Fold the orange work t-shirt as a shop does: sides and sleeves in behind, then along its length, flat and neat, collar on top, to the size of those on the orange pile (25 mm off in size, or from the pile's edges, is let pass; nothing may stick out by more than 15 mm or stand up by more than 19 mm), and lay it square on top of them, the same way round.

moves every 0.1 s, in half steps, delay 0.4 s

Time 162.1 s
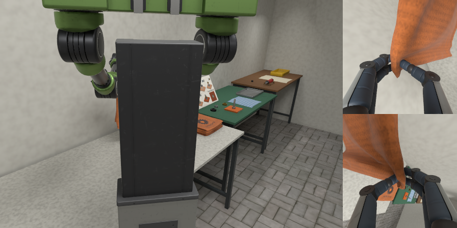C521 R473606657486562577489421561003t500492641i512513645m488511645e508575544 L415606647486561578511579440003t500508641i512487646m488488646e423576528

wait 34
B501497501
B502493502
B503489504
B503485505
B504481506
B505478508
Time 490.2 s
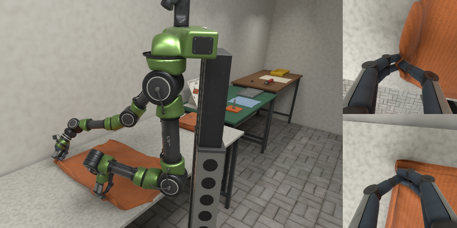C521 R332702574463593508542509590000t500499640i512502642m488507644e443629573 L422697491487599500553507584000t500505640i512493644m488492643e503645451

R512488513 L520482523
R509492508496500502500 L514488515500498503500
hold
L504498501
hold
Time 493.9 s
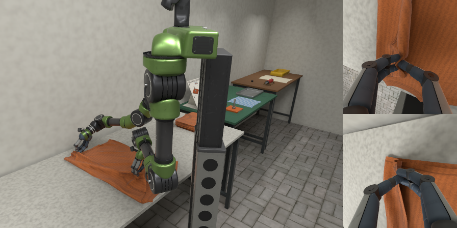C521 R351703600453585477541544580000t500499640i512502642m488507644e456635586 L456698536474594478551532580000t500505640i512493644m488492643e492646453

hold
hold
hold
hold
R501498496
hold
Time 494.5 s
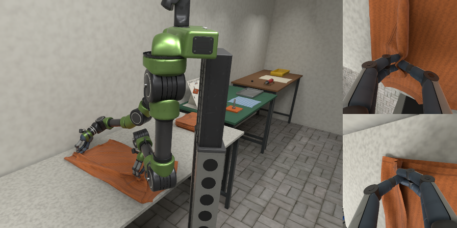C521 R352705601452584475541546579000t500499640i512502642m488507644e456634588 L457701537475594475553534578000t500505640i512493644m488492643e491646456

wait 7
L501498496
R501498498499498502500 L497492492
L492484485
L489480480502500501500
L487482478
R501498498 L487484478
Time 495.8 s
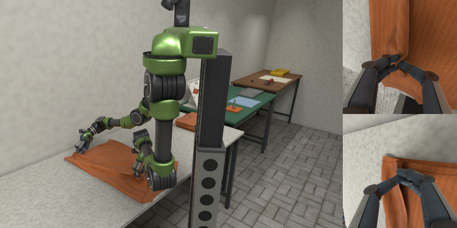C521 R352705601452584475541546579000t500499640i512502642m488507644e456634588 L457701537475594475553534578000t500505640i512493644m488492643e491646456

L489488480502500501500
R501500498499500502500 L489490482
L490496484
R503502500 L493504486
R503504500497500500500 L495512490497502500500
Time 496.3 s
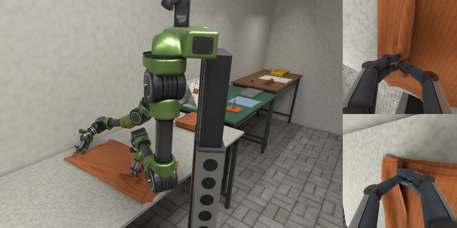C521 R352705601452584474540547579000t500499640i512502642m488507644e455633588 L454698533475594476552534578000t500505640i512493644m488492643e492646454

R503506500 L497522492494502498500
R503506500496500502500 L498528496494502498500
R503506500 L500532497494502498500
R503506500 L503530500494504498500
R503506497497500500500 L506526502494504498500
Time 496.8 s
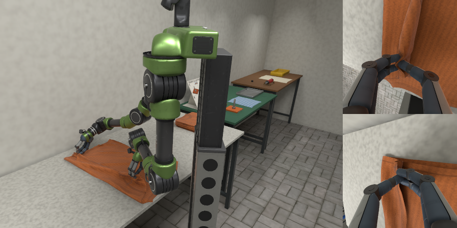C521 R352706601452583473540548578000t500499640i512502642m488507644e454633589 L452699530475594476553534578000t500505640i512493644m488492643e493646452

R503506497 L506522505
R501506498 L508520507497502497500
R503504500 L508518507497502497500
R503502500 L506512505
hold
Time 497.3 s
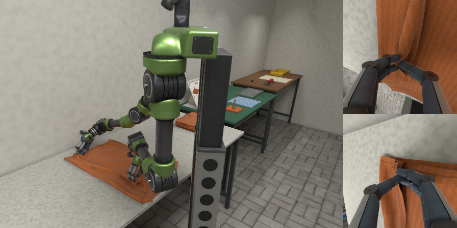C521 R352707601451582472540550577000t500499640i512502642m488507644e453632590 L452704530476593472555537575000t500505640i512493644m488492643e492646454

L503500500
hold
hold
R498488493503500500500 L497484492503498503500
R494478489506500500500 L492466485509496505500
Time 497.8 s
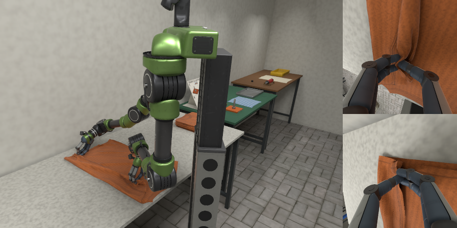C521 R352709601451582471540551577000t500499640i512502642m488507644e452631591 L453708532477593470556537574000t500505640i512493644m488492643e491646456

R492470485507500498500 L488452477513494506500
R490466481508500499500i500484491 L485448471516492506500
R490466478510500498500 L482448469516492506500
R486466477510500498500 L479450466518492507500
R485470474510498498500 L476458461518492507500
R483474474513500498500 L471466457518492507500
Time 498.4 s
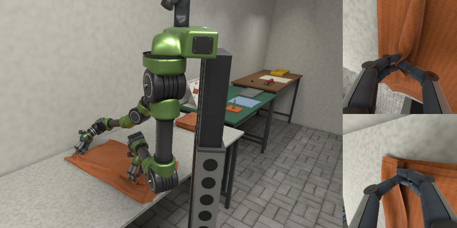C521 R351706600452583473540548578000t500499640i512502642m488507644e454632589 L451702530476594475554535577000t500505640i512493644m488492643e492646453

R481478470513500498500 L468474451517494504500
R478480468514500496500 L462480446514496502500
R476482463514498496500 L459484441514498499500
R475484462514498496500 L456486438514498499500
R476488461514498496500 L457490436514498499500
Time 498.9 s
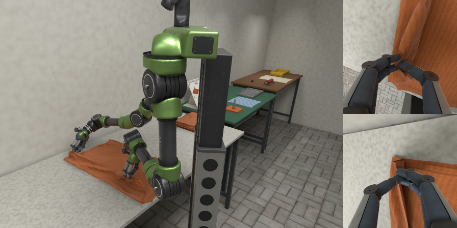C521 R347700595453586480540541582000t500499640i512501642m488507644e456635585 L446693522473595485548527584000t500505640i512493644m488492643e498645444

R476490463515500497500 L457494439514498499500
R478494465513500498500 L459500443510500498500
R478498468513500498500 L462508446507504495500
R479504469511500496500 L465520451504506493500
R481508473510500498500 L467528456502506491500
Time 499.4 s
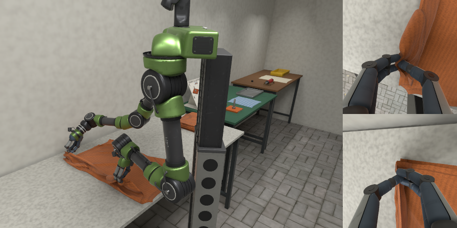C521 R342697588456589488541531586000t500499640i512501642m488507644e454635581 L437690510474596495546517587000t500505640i512493644m488492643e507643440

R484510473510500498500 L469536460502506491500
R484512476510500498500 L472540462502506491500
R486512477508498497500 L478542465501506493500
R487512481507500498500 L481540470501506493500
R493508486 L487528481
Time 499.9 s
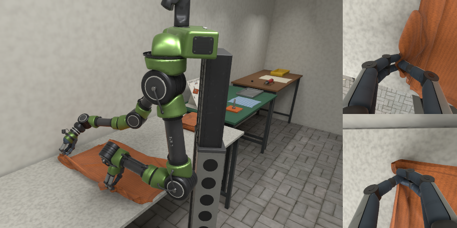C521 R337698581458591496541523588000t500499640i512501642m488507644e450633577 L429694500478598501549510586000t500505640i512493644m488492643e510643445

R498504493503500500500 L494516489
hold
hold
hold
hold
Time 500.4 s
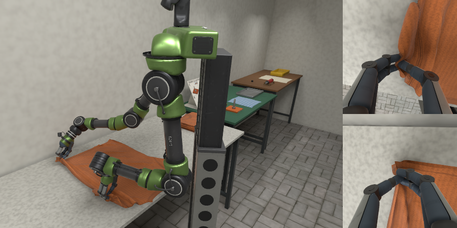C521 R334700578460592501542518589000t500499640i512501642m488507644e447632575 L424702494484599503553506584000t500505640i512493644m488492643e506644450

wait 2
R505496504 L509492508500498503500
R508492507497500500500 L515488516
R511492512 L522484524499496504500
R514490515496500502500 L523482528499496504500
R514492517496500502500 L525482529500494506500
R516492519496500502500 L525482532500494506500
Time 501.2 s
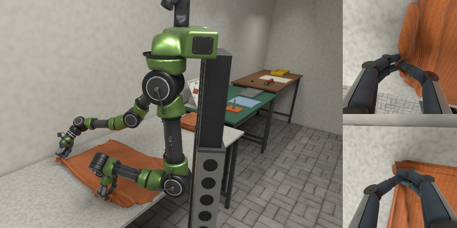C521 R334700578460592501541517589000t500499640i512501642m488507644e447632575 L424702494483599503553507585000t500505640i512493644m488492643e506644450

R517494520494500500500 L527484534499494507500
R517494520493500502500 L530486536499496507500
R519496521493500502500 L531488537498496506500
R520498525492502503500 L533490539498498506500
R522500527490502502500 L533490542495498506500
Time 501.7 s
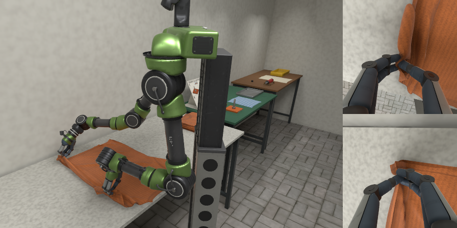C521 R337699581459591498541520589000t500499640i512501642m488507644e450633577 L429698500479598501549509586000t500505640i512493644m488492643e509643445

R523500528489500504500 L534492543495498506500
R523500528489500504500 L536492544493498505500
R525500529490500502500 L536494544493498505500
R525502529490500502500 L534498543492498503500
R525504529489502504500 L533502542490500502500
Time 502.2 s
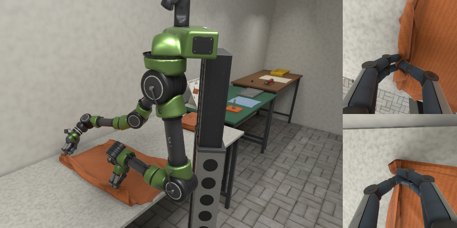C521 R340699586458590493541526587000t500499640i512501642m488507644e452634579 L434696508475597498547513587000t500505640i512493644m488492643e509643441

R525510529488502505500 L533508542489502501500
R523514528486502504500 L533514542487504500500
R522516527486500504500 L531520537487504497500
R520518525487500502500 L528524535487504497500
R517518520489500504500 L523526528485506495500
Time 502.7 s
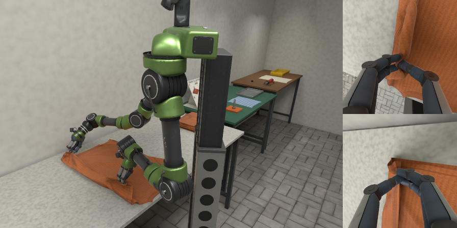C521 R345699592456589486541533585000t500499640i512501642m488507644e455635582 L441695517472596492545520587000t500505640i512493644m488492643e504643440

R515516516490500502500 L520524525485506495500
R512514513492500503500 L517522520487506494500
R512514510493502502500 L514520517487506494500
R511514509 L512518513487506494500
R508512507496500502500 L509516511488506495500
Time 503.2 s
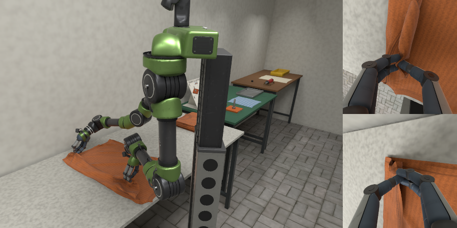C521 R349703598453586478541543581000t500499640i512501642m488507644e455634586 L447700525473595483548528583000t500505640i512493644m488492643e497645445

L509512505
hold
hold
hold
hold
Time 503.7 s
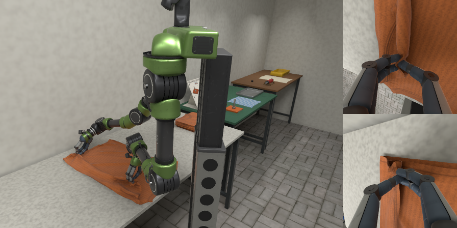C521 R351706600452584474540547578000t500499640i512501642m488506644e454633589 L450704528476594475553535577000t500505640i512493644m488492643e493645452

hold
hold
hold
hold
R503498497
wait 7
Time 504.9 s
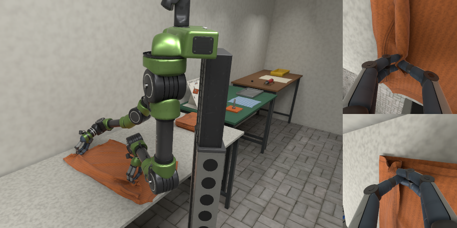C521 R351707600452583473540548578000t500499640i512501642m488506644e453632589 L450705529477594474554535577000t500505640i512493644m488492643e492646453

hold
R503498500
R505498504497500500500 L503500500497502500500
R506498508 L505502504
R509498513 L506502505496502499500
R511498515 L508504507
R513498516497500500500 L510504506496502499500
R513498516 L510504506
R511500515496502502500 L510502506496502499500
R511500512 L509502505497502497500
R508498507
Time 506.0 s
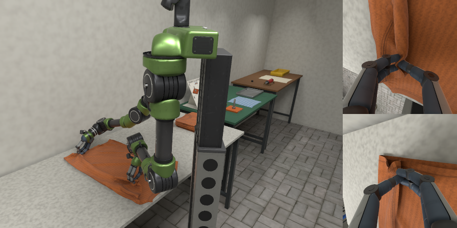C521 R353707602452583472540549577000t500499640i512501642m488506644e453632590 L451705530477593472555536575000t500505640i512493644m488492643e492646454

hold
hold
hold
hold
Rt500519488i500485492m500480490 Lt500481489i500517491m500516492
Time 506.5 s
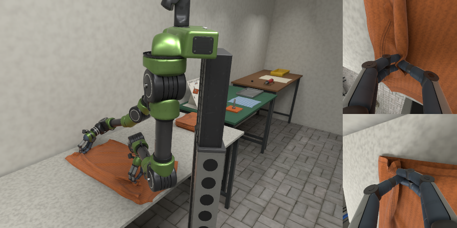C521 R355707605451582471540551576000t500499640i512501642m488506644e454631592 L453706531477593470556538574000t500505640i512493644m488492643e491646456

Rt500512493i500491495m500485493 Lt500486493i500513494m500513495
Rt500497501i500504501m500498499 Lt500488494i500512495m500511496
Rt500484505i500514503m500510502 Lt500493498i500507497m500507498
Rt500482506i500514504m500512503 Lt500504502i500498500m500498501
Ri500511503 Lt500512504i500491502m500492502
Rt500494501m500505501 Lt500513504i500491502m500491502
Rt500499500m500501500 Lt500510503i500492502m500492502
Rt500497500i500504500m500503500 Lt500507501i500494501m500494501
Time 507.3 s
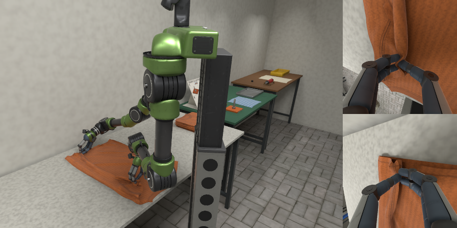C521 R355707606451582471540551576001t500491643i512509645m488510645e454631592 L453706531478593470556538574000t500506641i512492644m488492644e491646456

Rt500496500i500505500m500504500 Li500495500m500495500
Ri500504500 Lt500503500
Li500498500m500498500
Rt500499500i500502500m500502500 Lt500502500i500498500m500498500
R503496500t500499500 L503498500503498503500
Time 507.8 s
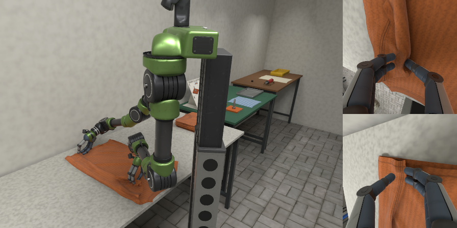C521 R355707606451582471540551576021t500480646i512518647m488518647e454631592 L453706531478593470556538574021t500520645i512482647m488482647e491646456

R504496501t500498500i500502500m500502500 L503496500507498504500t500502500i500497500m500497500
R506492502 L504492501512496505500i500498500
R506490502t500497500i500503500m500503500 L506490500513494506500t500503500i500497500m500497500
R506486502 L506488500515492507500
R506484502503498500500t500497500i500503500m500503500 L504486498515492507500t500503500i500497500m500497500
R507480504 L503484497516494506500
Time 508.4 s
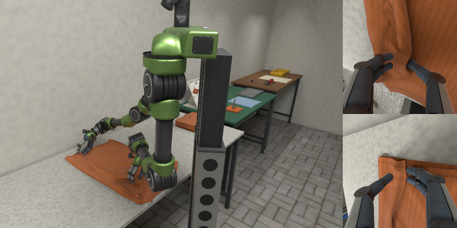C521 R355707606451582471540551576029t500476646i512523647m488523647e454632592 L453706532476593473555536575030t500524645i512477646m488477646e491646455

R507478504504498498500t500497500i500503500m500503500 L503480497517494504500t500503500i500497500m500497500
R509474505507500498500 L501478496519494503500
R507470504510500498500t500497500i500504500m500503500 L501474496519494503500t500503500i500497500m500497500
R507468504513500498500 L500474494519496503500
R507466504513498498500t500497500i500503500m500503500 L500470494517496502500t500503500i500497500m500497500
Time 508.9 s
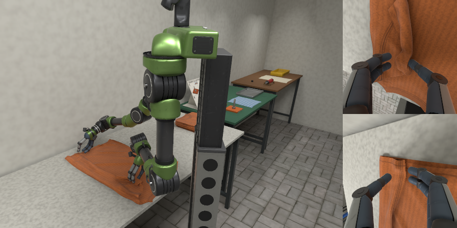C521 R356704607451583471540550577036t500473646i512526647m488526647e456633592 L453703532474594481550531581036t500527645i512474647m488474646e493645450

R507466504510498498500 L500472494516496500500
R509468502510500498500 L500472494513496500500
R507476501 L500482494510498501500
hold
hold
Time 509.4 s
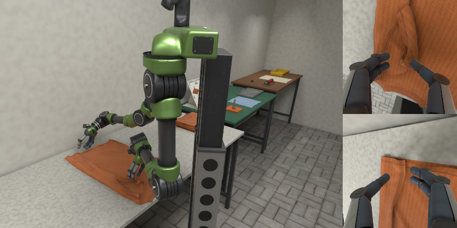C521 R357698608453585477540544581044t500469646i512530647m488530647e459635589 L453698532473596492546520586044t500531645i512470647m488470646e497645443

R501498498
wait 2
R513498509504498501500 L501500496t500499500i500501500m500501500
R527498518508496499500 L498500493500498497500t500499500i500501500m500500501
R540498527514494499500 L495500490502496494500t500495499i500504499m500503499
R549498532518492500500 L492498491504496493500t500497500i500503500m500503500
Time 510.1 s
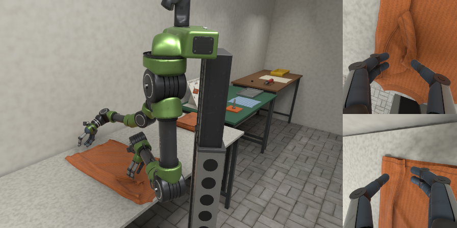C521 R358695609454586480541540582046t500468646i512531647m488531647e462637587 L453695531473596497545516588046t500532645i512469647m488469646e499644440

R555498537521492500500 L492500488505496491500t500494499i500505499m500506499
R558500543524492500500t500499500i500501500m500501500 L491500487505494491500t500498500i500502500m500502500
R560498544525490498500 L491502487504494490500t500496499i500503499m500503499
R560500547528490498500t500498500i500502500m500502500 L489502488504494490500t500490497i500508498m500508498
R559500548530490496500t500499500 L489502488504494490500t500499500i500500501m500501500
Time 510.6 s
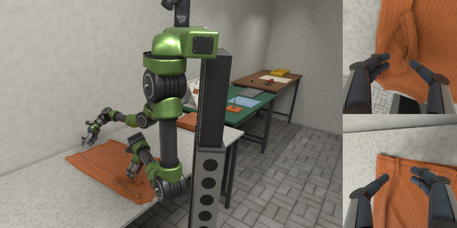C521 R364695614454588486538533586046t500468646i512531647m488531647e466639586 L452695530476597498544513589039t500528645i512472646m488472646e500644440

R559502548531490498500t500499500 L491502489505492488500t500493498i500505499m500506499
R557502547531488498500 L492504488505492488500t500502502i500500501m500500501
R554504544533488499500t500499500i500501500m500501500 L492506488506492487500t500497500i500503500m500502500
R550504543534488498500 L492508488506492487500t500488496i500510497m500510497
R544506541534488498500t500498500i500501500m500502500 L492510491506492487500t500498501i500503501m500503501
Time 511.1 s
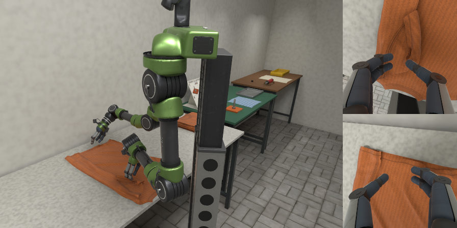C521 R377696624456590500532515594049t500467646i512532647m488532647e473641584 L449696528483599500541507591027t500522644i512477646m488478645e501644441

R540506540532488496500i500501500 L494510492505492488500t500503502i500499501m500498501
R535508536531488498500i500502500 L495510493505494488500t500498500i500502500m500502500
R532508530531488498500i500501500 L497510495506494490500t500501501i500501501m500501501
R529508528530490499500 L497512495506494490500t500496499i500503499m500503499
R524508524527490499500 L498514496505494491500t500488495i500510497m500510497
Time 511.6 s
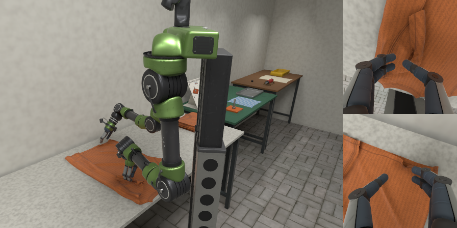C521 R386697633456588516524495597050t500466646i512533647m488533647e478642582 L448697526492600503536500593012t500513642i512484644m488484644e502644442

R520512520523492498500 L500516497504494493500t500500501i500501500m500501500
R513522519 L500528497t500493497i500507498m500507498
R508534515 L501538498500498497500t500507504i500496503m500496503
R507542514503500500500 L501546498i500497502m500497502
R504540511 L501544498
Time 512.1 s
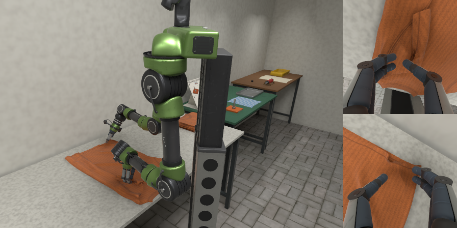C521 R393699641455583532515472595052t500465646i512534647m488534647e482644578 L447700525500600507531493595004t500509642i512488644m488488644e502644444

R502526507 L501530498
hold
hold
L503500497
hold
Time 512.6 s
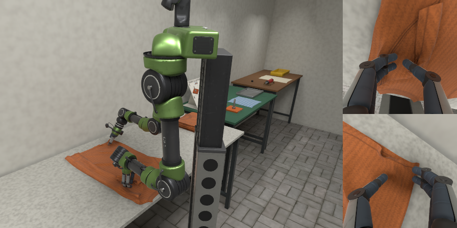C521 R394706645455582535514467593052t500465646i512534647m488534647e481643579 L447708525502600507530493595012t500515645i512486646m488486646e502644445

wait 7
Lt500501500i500499500m500499500
R498498499 L502500501503500500500t500503500i500497500m500497500
R493498499 L503502503t500504500i500496500m500496500
R489498498 L503502505t500504500i500495500m500495500
R487498497 L505500507500500500500t500504500
R487500497 L505500507499500502500t500504500i500495500m500495500
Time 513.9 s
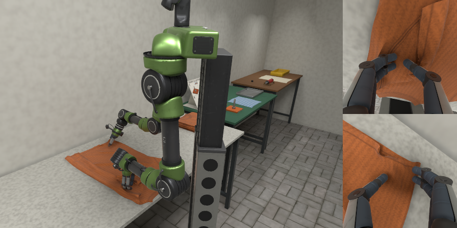C521 R394707645455582535514467593052t500465646i512534647m488534647e481643580 L447709525502600507530493595014t500516646i512485646m488485646e502644445

R487500497 L505500507t500504500
R486498498 L505500507497500500500t500505500i500495500m500495500
R486498498 L503498505
R486498501 L503498505497500500500t500505500i500495500m500495500
R486498501 L503498505i500496500
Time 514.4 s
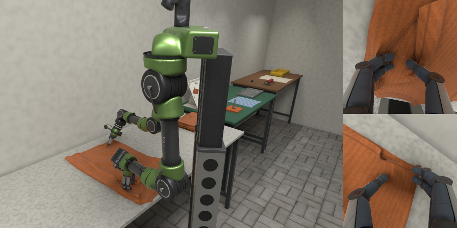C521 R392707645455582536514467593052t500465646i512534647m488534647e480643580 L447710526502600507530492595026t500522646i512479646m488479646e501644445

R486498501 L505500507499500502500t500505500i500495500m500495500
R483498501 L505500507i500496500
R485498503 L505498507499500502500t500505500i500495500m500495500
R485498503 L503498505i500496500
R485498503 L503498505t500505500i500495500m500495500
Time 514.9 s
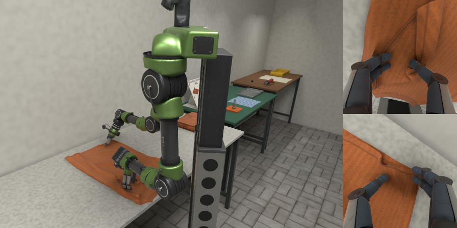C521 R388708645455582535514467593052t500465646i512534647m488534647e478642582 L448710528502600506530494595039t500529646i512473646m488473646e500645445

R483498504 L503500505m500496500
R483496504 L505500507t500505500i500495500m500494500
R483498504 L505500507i500496500m500496500
R482498506 L503498505499500502500t500505500i500494500m500495500
R483498507 L503498505i500496500
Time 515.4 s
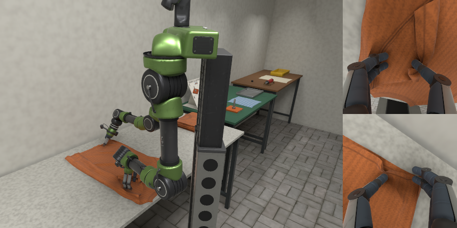C521 R385708646455582535514467593052t500465646i512534647m488534647e475641584 L448710529501600505530495595051t500535646i512467646m488467646e499645446

R483496507 L503500505t500505500i500495500m500494500
R485496508 L505500507i500496500m500496500
R485498508 Lt500505500i500494500m500494500
R484498510 L503498505i500496500m500496500
R482498508 L503500505t500505500i500495500m500495500
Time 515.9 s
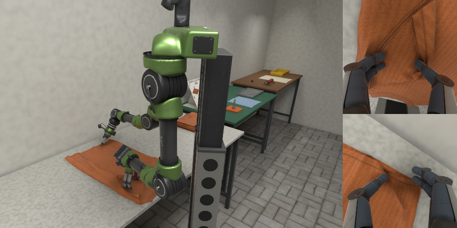C521 R381708647455582536514467593053t500465646i512534647m488534647e471640586 L448709531501600504530496595063t500541646i512461646m488461646e498645446

R481498510 L505500507498500499500i500496500m500496500
R481498510 L505500507t500505500i500494500m500495500
R482498511 L503498505i500496500
R487498509 L503498505t500505500i500495500m500495500
R488496508 L503498505i500496500m500496500
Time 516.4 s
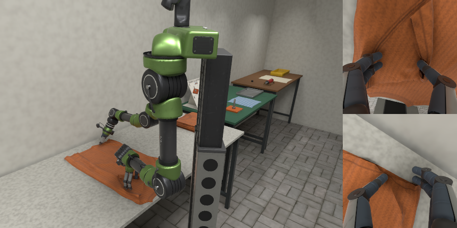C521 R377708649455582535514467593053t500464646i512534647m488534647e468638589 L449710533501600504530496595076t500547646i512454646m488454646e498645447

R490498505 L505500507t500505500i500494500m500494500
R495496503 L505500507i500496500
R496494502 L505500504499500502500t500505500i500495500m500495500
R497490503 L505498504t500504500i500496500m500496500
R497488503 L505498504t500506500i500494500m500495500
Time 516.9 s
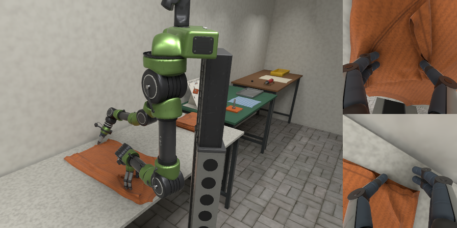C521 R373708652455582535514467593053t500464646i512534647m488534647e464636592 L449710534501600503530497595088t500553646i512448647m488448646e497645448

R497484503 L503498505m500496500
R500482503 L503500505t500505500i500495500m500495500
R502480501 L505500507t500504500i500495500m500495500
R502480501 L505500507t500505500i500495500m500495500
R502480501
